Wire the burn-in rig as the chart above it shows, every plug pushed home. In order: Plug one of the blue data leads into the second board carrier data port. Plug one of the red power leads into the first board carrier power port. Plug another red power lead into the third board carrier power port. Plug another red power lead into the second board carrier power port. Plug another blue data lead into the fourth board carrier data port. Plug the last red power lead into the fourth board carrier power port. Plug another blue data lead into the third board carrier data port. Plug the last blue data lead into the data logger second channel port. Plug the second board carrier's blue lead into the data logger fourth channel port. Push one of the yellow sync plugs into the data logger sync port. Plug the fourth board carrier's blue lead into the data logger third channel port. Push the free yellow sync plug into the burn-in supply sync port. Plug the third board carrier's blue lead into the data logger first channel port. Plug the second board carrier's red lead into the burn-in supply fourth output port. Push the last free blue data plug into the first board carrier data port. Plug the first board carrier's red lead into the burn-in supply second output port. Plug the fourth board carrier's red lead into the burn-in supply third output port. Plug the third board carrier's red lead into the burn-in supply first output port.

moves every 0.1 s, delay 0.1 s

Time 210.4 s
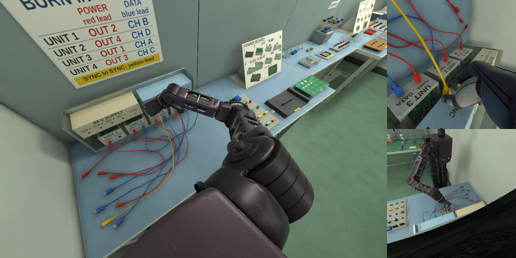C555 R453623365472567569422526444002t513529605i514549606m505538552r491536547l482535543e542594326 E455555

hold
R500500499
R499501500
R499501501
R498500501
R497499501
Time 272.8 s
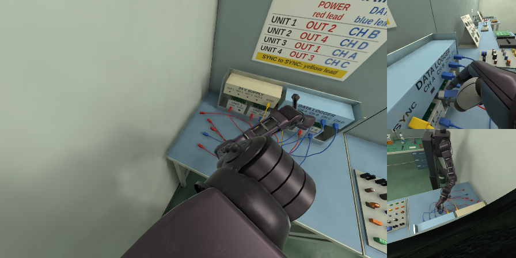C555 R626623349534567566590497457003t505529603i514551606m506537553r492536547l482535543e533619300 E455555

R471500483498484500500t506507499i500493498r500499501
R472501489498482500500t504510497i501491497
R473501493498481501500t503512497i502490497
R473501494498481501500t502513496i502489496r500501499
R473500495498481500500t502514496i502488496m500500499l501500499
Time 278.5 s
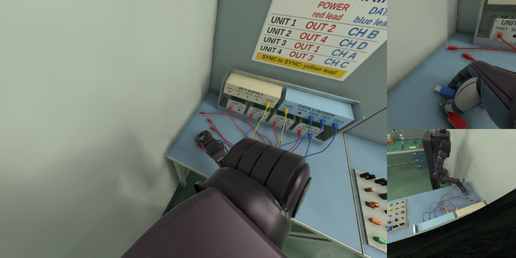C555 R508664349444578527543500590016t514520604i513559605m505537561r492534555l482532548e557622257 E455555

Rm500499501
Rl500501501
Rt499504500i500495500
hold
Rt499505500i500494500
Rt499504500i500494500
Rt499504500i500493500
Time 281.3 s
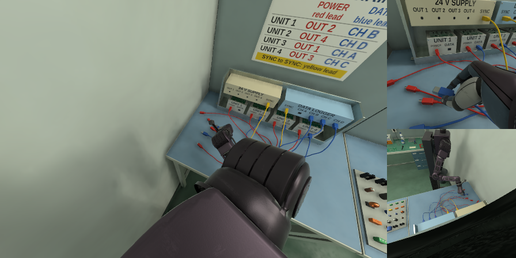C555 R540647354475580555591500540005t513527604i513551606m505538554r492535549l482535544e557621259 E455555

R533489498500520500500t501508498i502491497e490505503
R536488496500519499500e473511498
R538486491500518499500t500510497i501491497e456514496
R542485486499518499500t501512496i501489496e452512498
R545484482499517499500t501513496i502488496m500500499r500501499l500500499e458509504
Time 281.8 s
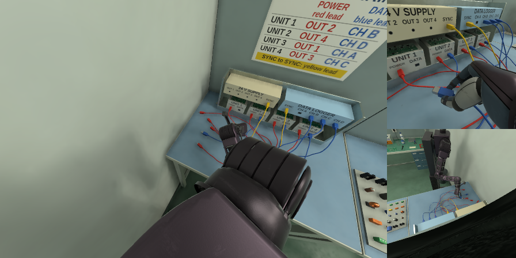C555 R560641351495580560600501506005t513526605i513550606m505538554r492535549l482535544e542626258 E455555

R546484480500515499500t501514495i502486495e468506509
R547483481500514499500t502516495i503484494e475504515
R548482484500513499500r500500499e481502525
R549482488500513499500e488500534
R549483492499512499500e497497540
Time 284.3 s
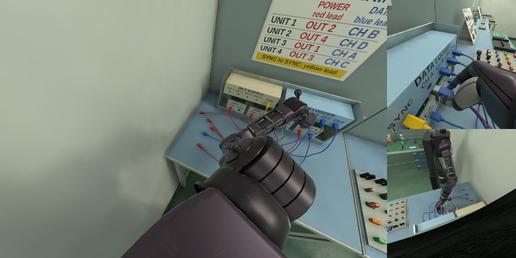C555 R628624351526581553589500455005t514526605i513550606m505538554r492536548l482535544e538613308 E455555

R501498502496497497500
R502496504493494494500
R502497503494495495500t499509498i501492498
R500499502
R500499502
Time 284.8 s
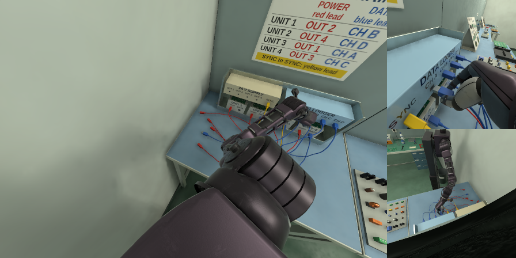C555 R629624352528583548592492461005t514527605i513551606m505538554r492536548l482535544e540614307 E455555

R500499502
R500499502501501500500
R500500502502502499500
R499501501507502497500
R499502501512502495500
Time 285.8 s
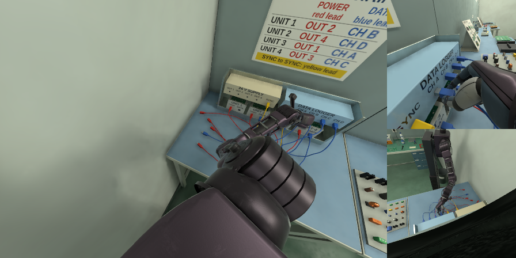C555 R630624355538567564589492455004t512527604i513551606m505538554r492536548l482535544e536617304 E455555

Rt504514495i503484494
Rt504518493i503480492
R500499503502500504500t505527488i506472486
R501498505504500507500t505528487i505470485
R500499505503500506500i505470484
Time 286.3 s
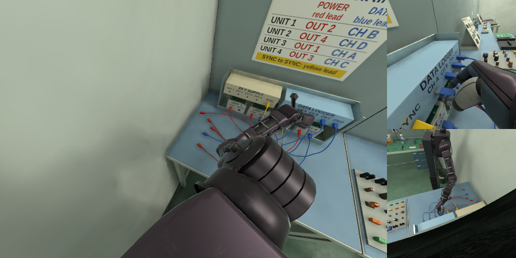C555 R630624355535567566589498455003t512529604i513551606m505538553r492536547l481535543e536616305 E455555

R500499505m500500499
R499500505
R499500506
R499500506
hold
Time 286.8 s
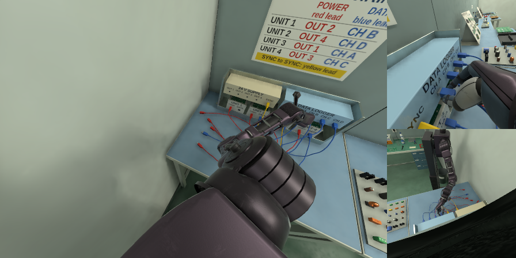C555 R630624356534567566589501454003t511529604i513551606m505538553r492536547l481535543e537615307 E455555

hold
R499500508
R499500510
R499500513
R498500515t508527487
R497501514t506526488i507468484
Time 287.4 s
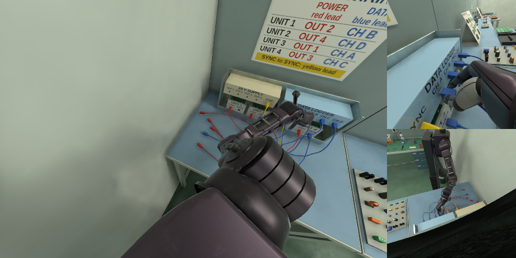C555 R630624358534567566589501454002t509530603i513552606m505538553r492536547l481535543e537614309 E455555

R496502513
R497501506
R498501501
R500501498
R501500495
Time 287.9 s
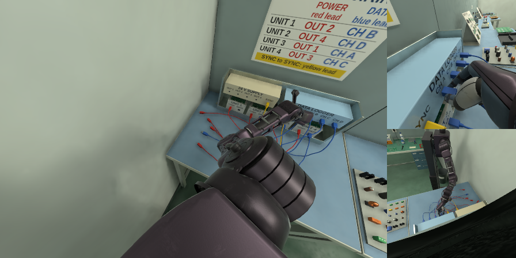C555 R630624358534567566589500454001t510532603i512554607m505538552r492536547l481535543e537614308 E455555

hold
Rt504522490i506472487
Rt503520492i505476490
Rt503524489i505473488
Rt503520492i504478491
R499499498t501507498i501492498
Rt500499500i499501500
R499499498t500497500i499503500
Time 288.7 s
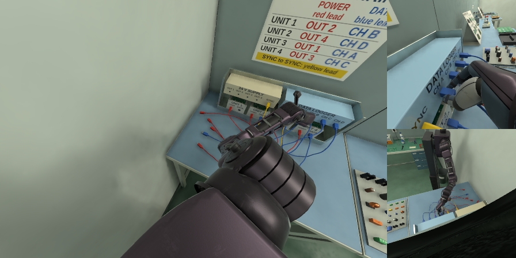C555 R631624356533567567589501455004t511528604i513552607m506538552r492536547l481535543e537614306 E455555

Rt500496499i499505499
Rt501491500i500509499m500499504r500500501l501498502
Ri500506499m500499503r500498505l501498505
Rt501496501i500503500m500499506r500499504l500500504
R498498498i500499500m500499506l500500502
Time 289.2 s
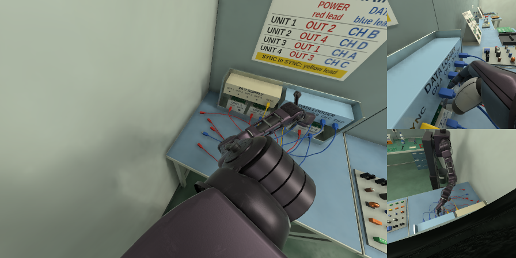C555 R630624356533567566589501455015t512520604i512560606m506537555r492535549l482533545e537615306 E455555

R496495493m500500505r500500502l500500501
R492492487500499500500m500501504l500500501
R484489479500496500500m500500502e493511483
R477488473499493500500m500500502r500500502l500500501e491515475
R473492476498487500500l500500501
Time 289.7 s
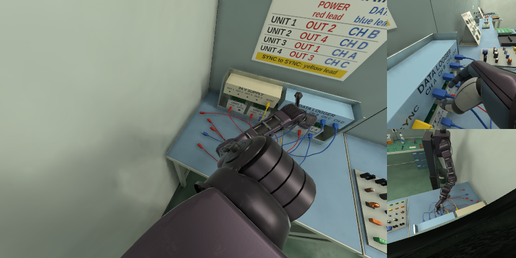C555 R626620349531567568591500458015t512520605i513559606m506536562r492534553l482534548e534619299 E455555

R471497483497483500500
R471500488497481500500r500500501l500500501
R471501490497481500500r500499501l501499501
R471502490497481501500
R470502491498481501500
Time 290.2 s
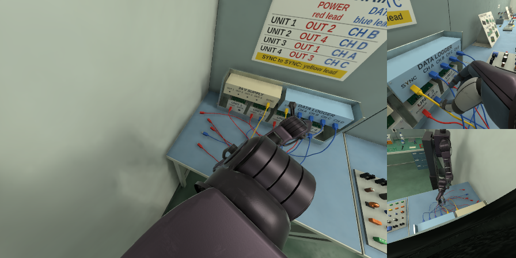C555 R610619341509571570599499488015t512520605i513559606m506536563r492534555l482533549e532626283 E455555

R469503493498481500500
R467505495497481500500
R463507500497481500500
R460510504497481500500
R456513510498483500500
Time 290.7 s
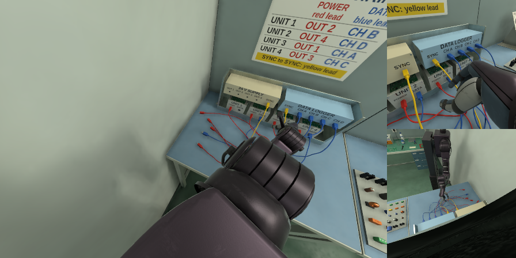C555 R594622339487574566598499520015t512520605i513559606m506536563r492533555l482532550e530628272 E455555

R454516515498484500500
R453518519498486499500e487501487
R455520520498488499500e497501480
R455523518499489500500e505500476
R455525515499489500500e509499475
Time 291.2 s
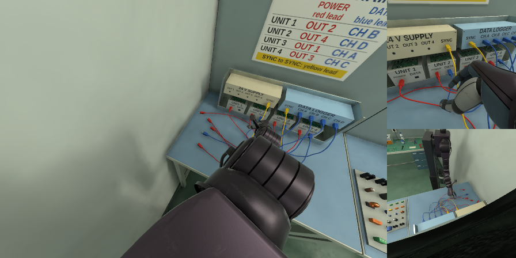C555 R570631347471577557589499546015t512520605i513559606m506536563r492533555l482532550e524628264 E455555

R455527512499490500500e512498477
R456528510499490499500e513498481
R457530509499491499500e514498486
R461530509500493500500e515498493
R471527509500495500500e513499499
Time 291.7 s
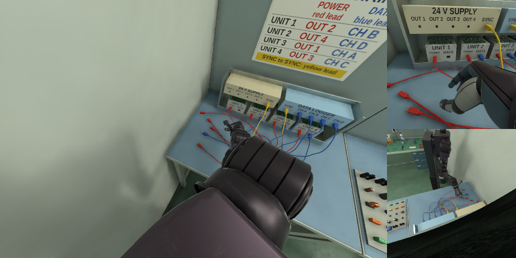C555 R544647354462579548578500562015t512520605i513559606m506536563r492533555l482532550e530627253 E455555

R483522509e510500504
R492513506
hold
hold
hold
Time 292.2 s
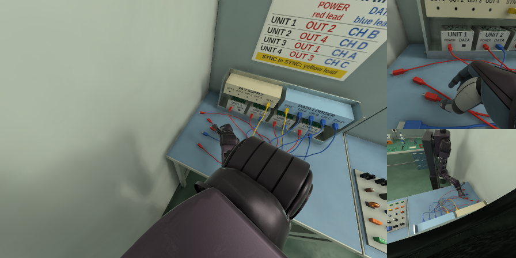C555 R537655357460579547576500565015t512520605i513559606m506536563r492533555l482532550e532627253 E455555

R496502503500499500500t501504499i501495499e505500504
R492505508500497500500t501513497i502486497m500500498r500501499l500501499e509500508
R491506510500497500500t501506499i501494499m500501500r500501500l500501500e509500510
R491506509500497500500t501514496i501487496m500500498r500501498l500500499e507500510
R491507508500497500500t500501500i500499500m500500501r500500501l500500501e504500509
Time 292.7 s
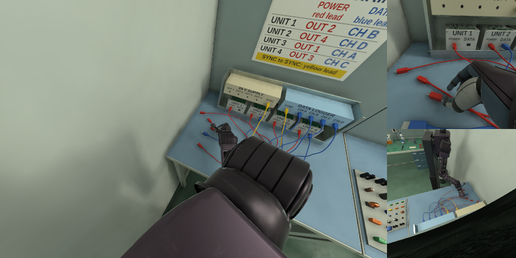C555 R535657360459579546574500567002t513528603i514550604m506536562r492534555l482533549e535627256 E455555

R491508507500498500500t499494502i499506502
R493510505t499491503l500500501
R495511503500499500500
R496510502
R498507501
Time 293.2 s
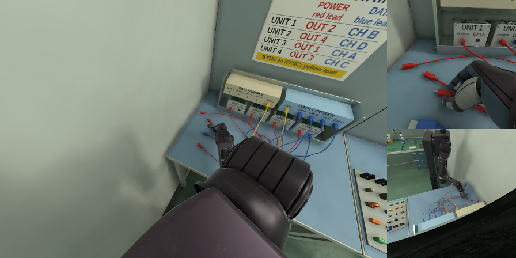C555 R531663363457579544572500570009t513524605i513555606m506536562r492534556l482533550e535628260 E455555

R499503501
R499501500
hold
hold
Rt499499500
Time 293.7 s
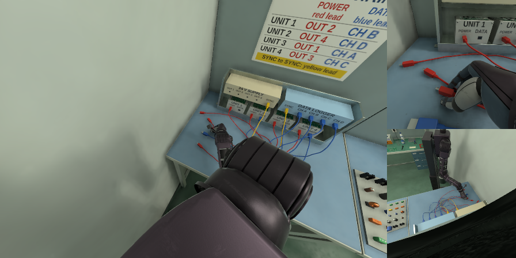C555 R531664364457579544572500570009t513524605i513555606m506536562r492534556l482533550e534628260 E455555

Rt499506500i500494500
hold
Ri500493500
Rt500506500i501493500
Rt500506498i501493498
Rt500513496i502486495m500500498r500500498l500500498
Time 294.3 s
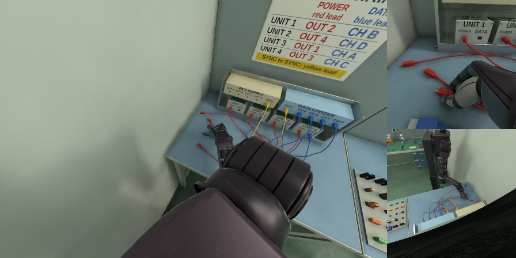C555 R531664364457579544572500570003t513528606i513550607m506536562r492534556l482533550e534628260 E455555

Rt501520493i503480492m500500497
Rr500500497l501500498
R499498500m500500497l501501498
R500495499m500500497r500500498
R502488498
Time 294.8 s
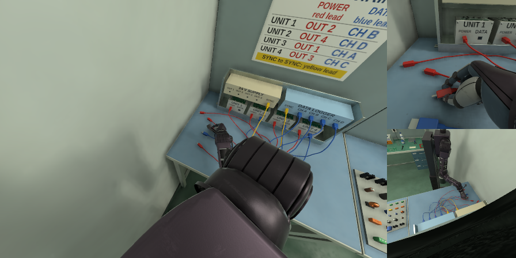C555 R531663364457579544572500570000t508532604i524545606m506536558r492534552l483534547e535628260 E455555

R504480497500501500500t506511497i492490496m500500497r499500498l500500498e508499498
R509476499500505500500t507506499i492494498r499500498e511499501
R515475503500512500500m500500498r500500498l500500498e511499507
R520476506499516500500t507508498i498489496m500501498r500501498e509499512
R522480508499518499500t505510497i500487496m500501499l500501499e500500515
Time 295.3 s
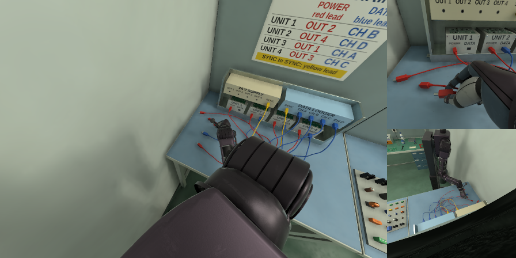C555 R538651365464579549581501558001t510530605i515550607m506537555r492534550l482534545e539627262 E455555

R522484509500518499500
R521484508500518499500t503512497i501487496
R521484506499518500500t503514496i501485495r500501499
R521484504499518500500t503512497i501487496m500500499l500500499
R521483503500519499500i501488496
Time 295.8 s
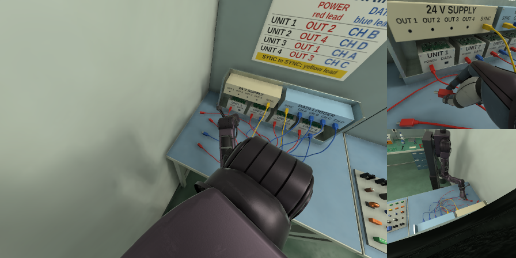C555 R551643369482580558596501528002t510529605i513549607m506537554r492536548l482535544e532628271 E455555

R521482502500518499500t503513496i502486495
R521482501499518500500i502487496
R521482499499518500500t502512496i502488496e477496525
R520481499500518499500t502513496m500500501l500500501e468493528
R519481498500518499500t502514496i503485495e467490530
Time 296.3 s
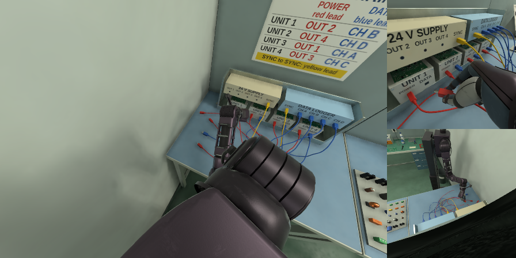C555 R562634369500580560600501498002t511529605i513549607m506537554r492536548l482535543e525626280 E455555

R519482497499518499500t502516495i502484494m500500499r500500499l501500500e470486532
R520482496499518500500t503517495i503483494l500500499e473483533
R521482498499518500500t503519494i503481493e476480535
R523482501499518499500t504520493i504480492e481477538
R521488507499515499500e488476536
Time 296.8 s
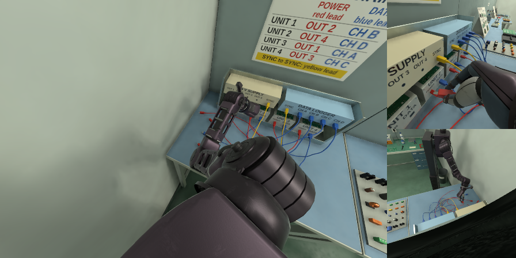C555 R574625368519581555594501466001t509530605i515549607m506537553r492536547l481535543e510619297 E455555

R518497515500509500500e496479531
R513503518500504500500e502484523
R509504515t505518494i503482493e503489516
R504502508t505517495i503483494e501493508
R501500503t504512497i502488496
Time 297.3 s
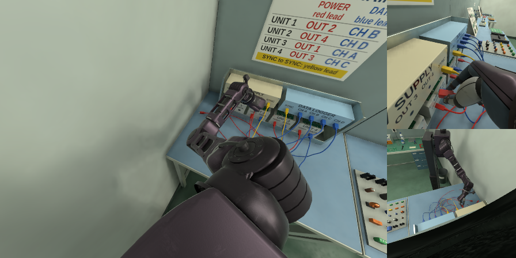C555 R582624375526581552589500455001t509529605i513549607m506537553r492536547l481535543e508609311 E455555

Rt504511497m500500501
Ri502488496r500500501l501500501
Rt503512496
Rm500500501
hold
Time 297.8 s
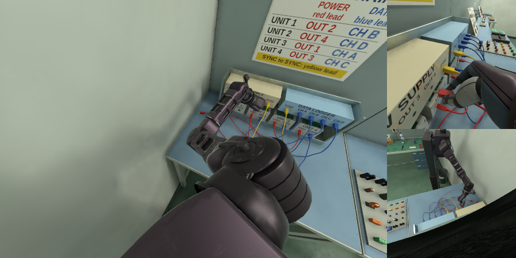C555 R582624376526581552589500455002t510528605i513549607m506537554r492536548l482535544e508608312 E455555

R499499499500502500500
R499498500500505500500e496493507
R500497500500507500500e494489511
R500496500500508500500
R500497500500507500500e497489509
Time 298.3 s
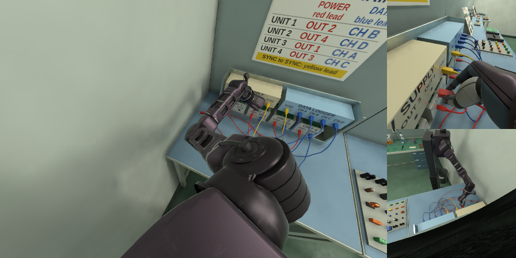C555 R582624376531581549585500447002t510528605i513549607m506537554r492536548l482535544e506605315 E455555

R500497500500505500500
Re497493506
R499499499
hold
Rt501513497
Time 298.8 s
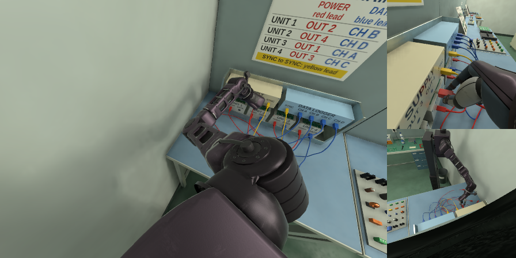C555 R582623376533581548582500443002t510528605i513549607m506537554r492536548l482535544e504602318 E455555

hold
hold
hold
R500500498
hold
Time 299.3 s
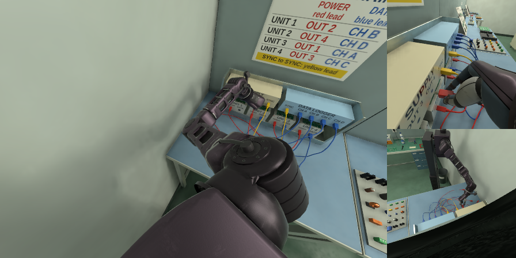C555 R582623376533581548582500443002t508529606i513549607m506537554r492536548l482535544e504602317 E455555

hold
hold
R501498500
R502497501e500494506
R502498502e500493506
R501499502
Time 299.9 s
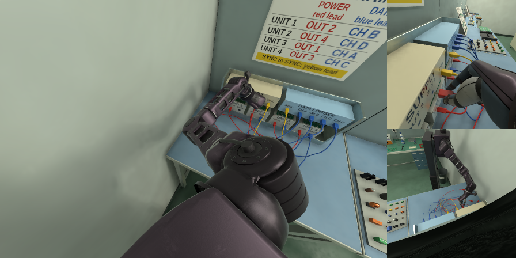C555 R583623377533582548582500443002t508529606i513549607m506537554r492536548l482535544e504600319 E455555

R501499501
R500499501501500499500
R500500500505496497500
R500502500509492494500t504512496
R499502500512491492500i502487496
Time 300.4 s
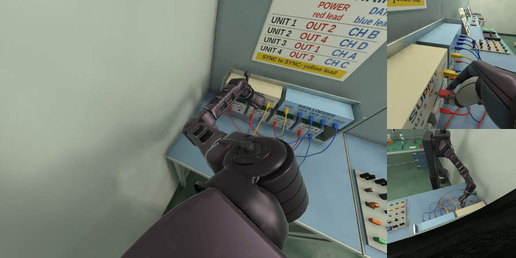C555 R584623378533577555585500448001t508530605i513549607m506537554r492536548l482535544e504603316 E455555

R498501500513492493500
R498500501509495495500t505513496i503485495
Rt504514496i503482494m500500499r500500499
Rt504515495i503481493l500500499
Rt505517494i503480492
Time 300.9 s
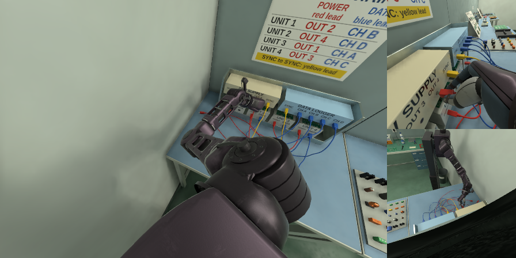C555 R583623378534567566589500454001t509530605i513550607m506537554r492536548l482535544e503608310 E455555

Rt505518494i504478492
Rt506522492i505476490
R498500504t507530486i507467483
R498500506t507531484i507466481
R499500507i507465481
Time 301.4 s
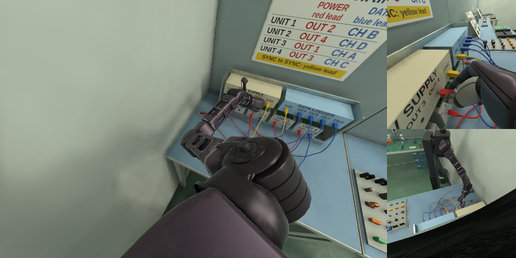C555 R583623379534567566589499454000t509531605i513550607m506537553r492536547l482535543e503608310 E455555

R499501508r499501500
R499501510
R499501511
R498501512
R497502513
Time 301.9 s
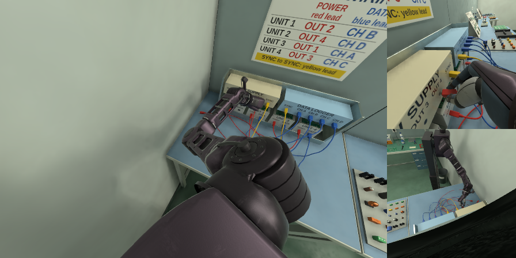C555 R584623381535567566589499454000t504535603i513551607m506537553r491536547l482535543e504608313 E455555

R496502513
R495503511
R496503507
R498503503
R499502500
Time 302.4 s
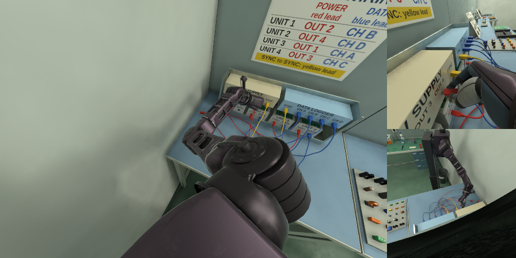C555 R583623381535567566589499454000t503536602i514553607m506537553r491536547l482535543e503607313 E455555

R499501498
R499500498
R498500499
hold
hold
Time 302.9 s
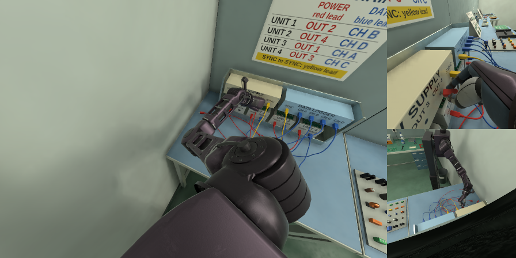C555 R584623380534566566589499454000t504535602i514552607m506537553r491536547l482535543e503608311 E455555

hold
hold
hold
hold
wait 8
R497501501
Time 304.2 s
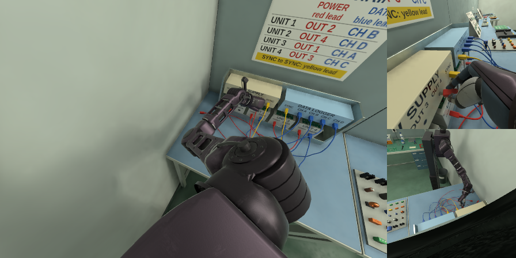C555 R584623379534566566589499454000t503535602i514551607m506537553r491536547l482535543e503608311 E455555

R496501500t512522491i505468485m500501499r500500499
R496501499t511518493i504472487
R496501499t510516495i503474490
Rt511513497i502480493
Rt512508499i501488496
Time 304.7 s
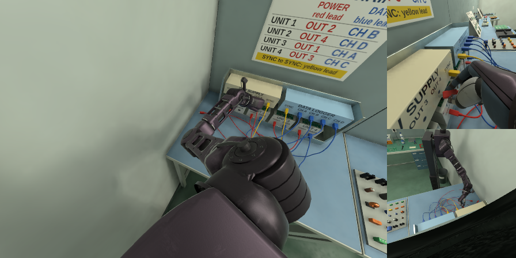C555 R583624379534567566589500455000t501533603i515547606m506538552r491536547l482535543e503608310 E455555

Rt512506500i498492497m500499501r500500501
Ri495494497m500499502l500500501
Ri499491497r500499502l500500502
Rm500499502r500499502
Rm500500502l501499502
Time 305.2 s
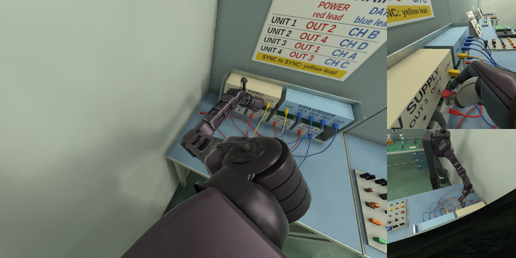C555 R583624379534567566589500455002t507529605i514549607m506537554r491536548l481535544e503608310 E455555

hold
Rr500500501
hold
hold
Rm500499501
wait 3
R499499497
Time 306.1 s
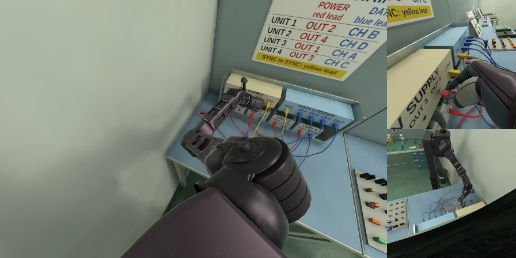C555 R583624379534567566589500455001t509529605i514549607m506536557r491535550l482534545e503608310 E455555

R498499496t505512497i501488496
R499500495m500501499
R501499495t504512497r500500499
hold
hold
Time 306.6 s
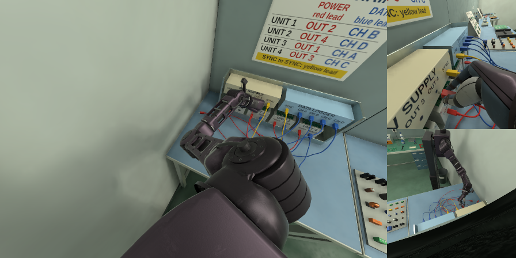C555 R583623377534567566589500455002t509528606i514549607m506537556r491535550l482534545e502609309 E455555

hold
R499498500496502503500
R499497501492504505500i501488496m500500499l500501499
R500497501491504505500t503513496
R500498501491504505500
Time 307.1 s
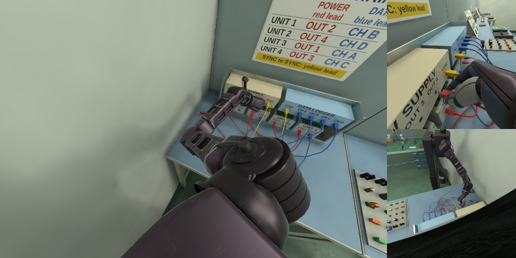C555 R583623378533573560587500451002t509528606i513549607m506537556r491535550l482534545e503605314 E455555

R500498501494503504500
R500498501
R500499501
R501499501501500499500
R501500501503501498500
